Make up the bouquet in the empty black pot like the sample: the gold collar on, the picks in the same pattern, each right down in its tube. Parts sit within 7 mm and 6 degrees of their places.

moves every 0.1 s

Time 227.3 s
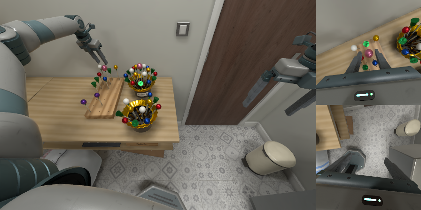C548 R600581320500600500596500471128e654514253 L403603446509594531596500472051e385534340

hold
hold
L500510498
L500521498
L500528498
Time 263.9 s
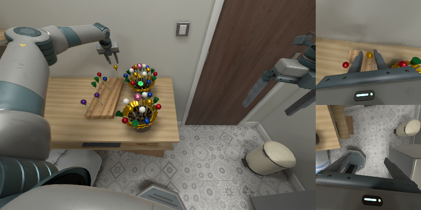C548 R600581320500600500596500471128e654514253 L418610461490589544597500523042e399538349

hold
hold
L501513499
L501526499e508513505
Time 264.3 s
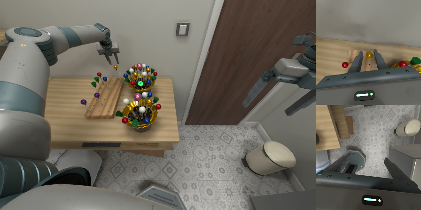C548 R599581320500600500596500471128e654514253 L418612461490589544597500523042e399538350

L500533499
L500528499
L499516498
L500507498
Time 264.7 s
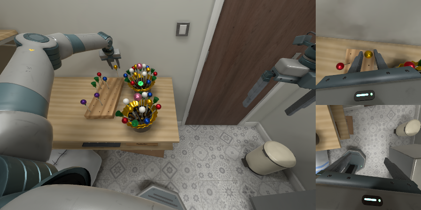C548 R599581320500600500596500471128e654514253 L418621461490589544597500523042e401542350

hold
L500499498500500500497
L500499498500500500496
hold
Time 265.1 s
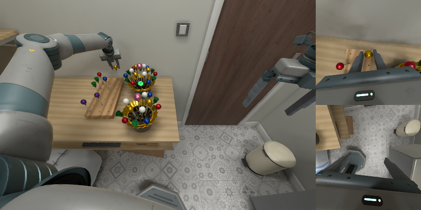C548 R599581320500600500596500471128e654514253 L418621461490589544597500523038e401543351

L500499498500500500497
hold
L500498498500500500497
hold
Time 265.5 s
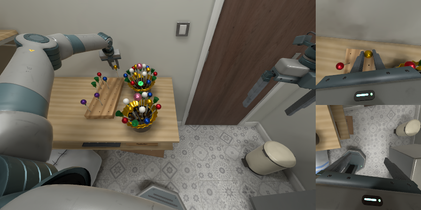C548 R599581320500600500596500471128e654514253 L418621461490589544597500523032e400543350

L500498499500500500497
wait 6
L500498498
hold
L499498498
hold
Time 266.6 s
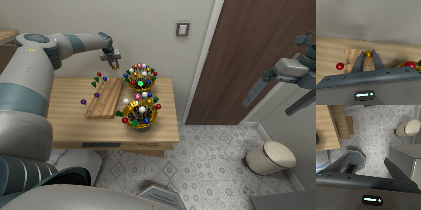C548 R599581320500600500596500471128e654514253 L418621461490589544597500523030e401543351

hold
hold
L500484498
L500468497
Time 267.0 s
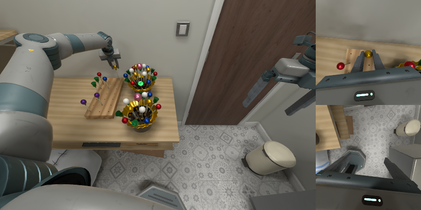C548 R599581320500600500596500471128e654514253 L418619460490589544597500523030e400542350

L501451494
L502446486e492472493
L507451471499502500500e481468485
L511461454498503499500
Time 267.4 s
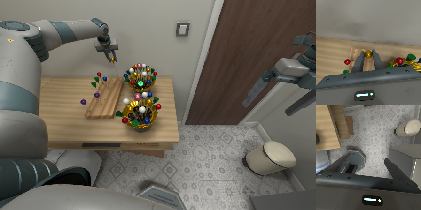C548 R599581320500600500596500471128e654514253 L419603455490589544597500522030e396533347

L515472442497504498500
L518478436497504497500
L521482435496504497500
L524484435495505497500e473490477
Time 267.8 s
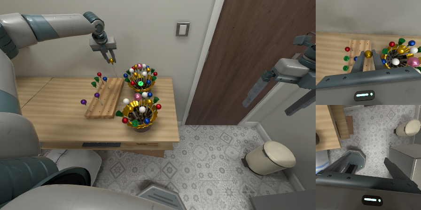C548 R600581320500600500596500471128e654514253 L425596435494591542598498518030e382527337

L527485436495506497500e478491480
L530487437494506497500e482492482
L532489437494506497500e485494485
L534490438494506497500e489494488
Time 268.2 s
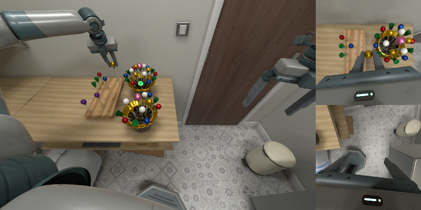C548 R600581320500600500596500471128e654514254 L434591415500593537599496511030e374524330

L536492438494506497500e492495491
L538494439494506496500e496495494
L541496441495506496500e500495498
L542498443495506497500e504492501
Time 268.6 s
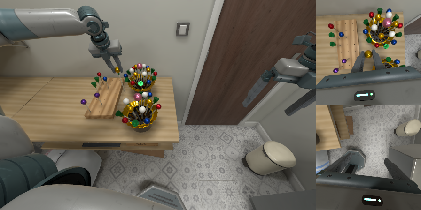C548 R600581320500600500596500471128e654514254 L447589395506594532600492505030e372522327

L544502444495506497500
L545507446495505497500
L543513451496504497500
L537519459497503498500
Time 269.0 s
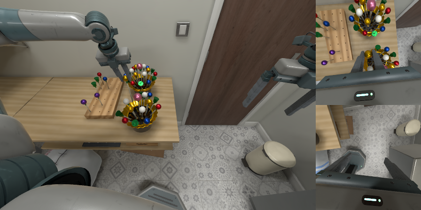C548 R600581320500600500596500471128e654514254 L461592379510596528599490500030e374520329

L527522470
L516523481
L508516490499501499500e506503506
hold
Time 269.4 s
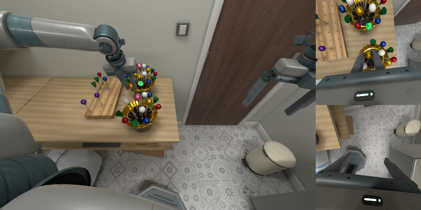C548 R600581320500600500596500471128e654514254 L466599372511596526599489499030e378522332

hold
hold
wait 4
L499500499
hold
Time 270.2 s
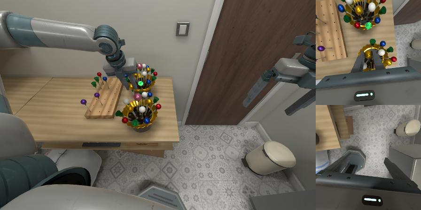C548 R600581320500600500596500471128e654514254 L467599372511596526599489499030e378521332

hold
L499502499
L500505498
L500509496
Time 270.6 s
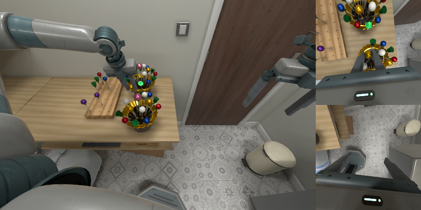C548 R600581320500600500596500471128e654514254 L466601372511596526599489499030e378522332

L501513495
L502519494
L503523494
L503524494
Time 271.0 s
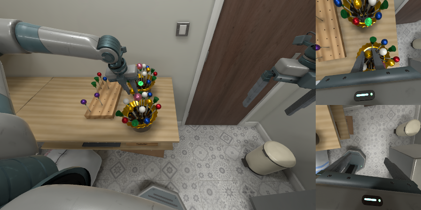C548 R600581320500600500596500471128e654514254 L467607371511596526599489499030e378524334

L503521494
L501514495
hold
hold
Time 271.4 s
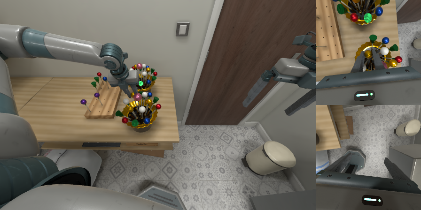C548 R600581320500600500596500471128e654514254 L468612370511596526599489499030e379527335

hold
hold
L500499499500500500510
hold
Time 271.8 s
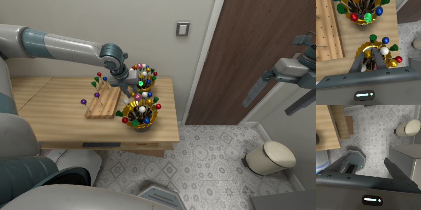C548 R600581320500600500596500471128e654514254 L468612370511596526599489499040e379527335

hold
L500499499
L500496499
L497480495e498489495
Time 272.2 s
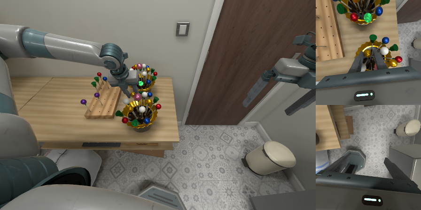C548 R600581320500600500596500471128e654514254 L468611369511596526599489499040e379527335

L491464494e493483488
L477459504499500501500
L463467519498500502500
L454483535497500502500
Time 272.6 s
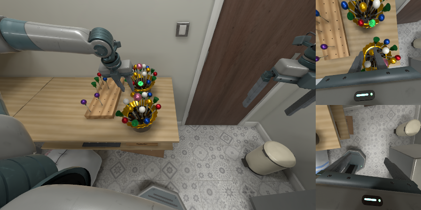C547 R599581320500600500596500471128e653514254 L460600373510596525599490499040e374523330

L450495544497500502500
L449504547497500503500e488511492
L450508548497501503500e494509497
L451510547497501503500e500507502
